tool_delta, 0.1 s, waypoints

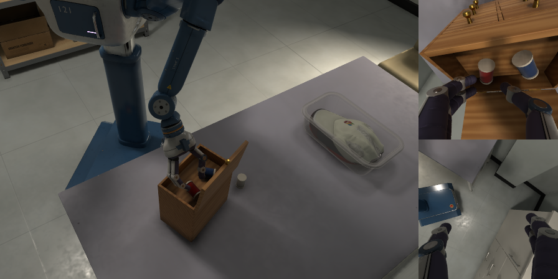R -671 577 708, 13 95 -28, -39 -21 -90, 126, tips 0 -75 146, 12 74 147, -12 74 147. L 9 839 567, 37 81 -46, 78 0 63, 41, tips 0 29 146, 12 -28 147, -12 -28 147. Camera 1060, 5 76 65, 100 -7 0

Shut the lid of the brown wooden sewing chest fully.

R499500500500500500500 L492500486498500499501t500500500i500500500m500499500
